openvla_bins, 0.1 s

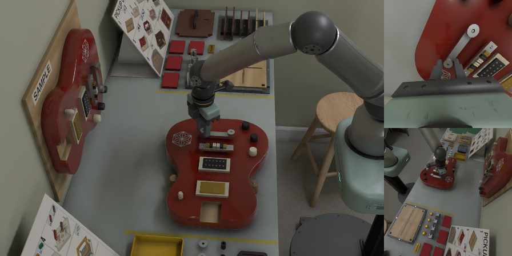R 36 5 1583, 2 71 71, 55 58 -60, 28. Base. Camera 1207, -2 -71 -70

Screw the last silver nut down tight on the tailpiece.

128 128 128 126 98 98 64 128 128 128
